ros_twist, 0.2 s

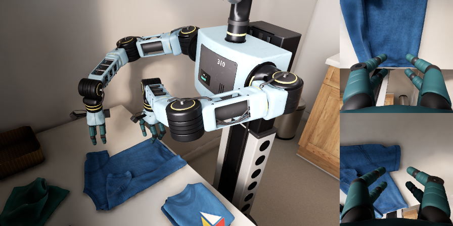R 497 -202 97, 0 0 -100, -25 -97 0, 42, tips 19 -29 131, 19 29 131, -19 29 131, -19 -29 131. L 303 -117 97, 0 1 -100, 17 -99 -1, 37, tips 19 27 131, 19 -27 131, -19 -27 131, -19 27 131. Base. Camera 629 626 759, -40 -73 -56, -89 46 3

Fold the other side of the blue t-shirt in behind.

right_twist: {linear: {x: 0.033, y: 0.009, z: -0.054}, angular: {x: 0.00, y: 0.03, z: -0.09}}
right_gripper: {position: 0.042}
right_thumb: {thumb_x: 0.000, thumb_y: 0.000, thumb_z: 0.000}
right_index: {index_x: 0.000, index_y: 0.000, index_z: 0.000}
right_middle: {middle_x: 0.000, middle_y: 0.000, middle_z: 0.000}
right_ring: {ring_x: 0.000, ring_y: 0.000, ring_z: 0.000}
left_twist: {linear: {x: -0.024, y: -0.104, z: -0.060}, angular: {x: 0.00, y: 0.00, z: 0.00}}
left_gripper: {position: 0.038}
left_thumb: {thumb_x: 0.000, thumb_y: 0.000, thumb_z: 0.000}
left_index: {index_x: 0.000, index_y: 0.000, index_z: 0.000}
left_middle: {middle_x: 0.000, middle_y: 0.000, middle_z: 0.000}
left_ring: {ring_x: 0.000, ring_y: 0.000, ring_z: 0.000}
cmd_vel: {linear: {x: 0.000, y: 0.000}, angular: {z: 0.00}}
